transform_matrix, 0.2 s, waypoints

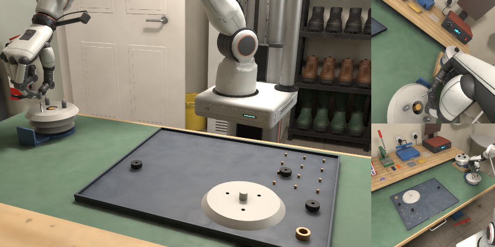R 676 -327 943, 0 0 -100, 100 8 0, 0, tips 24 50 155, 26 79 157, 9 63 91, -14 60 82, -31 59 74. Base. Camera 1359 528 1263, -81 -46 -36, -50 87 0
matrix: -0.080 0.997 0.002 0.676 0.997 0.080 0.001 -0.327 0.001 0.002 -1.000 0.943; gripper: 0.000; thumb: 0.024 0.050 0.155; index: 0.026 0.079 0.157; middle: 0.009 0.063 0.091; ring: -0.014 0.060 0.082; little: -0.031 0.059 0.074
base: 0.000 0.000 0.000

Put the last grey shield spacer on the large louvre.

matrix: -0.080 0.997 0.020 0.677 0.997 0.080 0.003 -0.326 0.001 0.020 -1.000 0.939; thumb: 0.025 0.054 0.153; index: 0.027 0.075 0.155; ring: -0.014 0.059 0.082; little: -0.030 0.058 0.075
